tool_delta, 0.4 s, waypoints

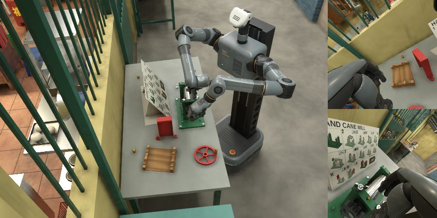R 70 1298 1330, -1 100 1, -30 -1 95, 43, tips 20 12 124, 26 72 125, 6 72 124, -13 40 67. L 76 1187 1043, 0 100 0, 96 0 30, 42, tips 17 -17 124, 26 -76 125, 6 -76 124, -13 -40 67. Base. Camera 1547, -7 73 68, 100 9 0

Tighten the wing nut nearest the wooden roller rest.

R550512507500499488491t497509499i500500500m500500500r500500499 L501499500501500499500t501500500i500500500r500500499 B500500500
